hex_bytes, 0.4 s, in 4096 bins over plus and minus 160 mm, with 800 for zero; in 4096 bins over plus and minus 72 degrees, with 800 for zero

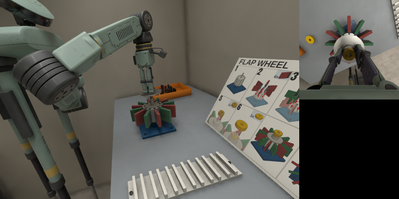R -20 153 582, 0 100 0, -31 0 -95, 37. Base. Camera 349, -5 34 94, 99 14 0

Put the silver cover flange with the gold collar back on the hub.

7F6802873800800800C84800800800
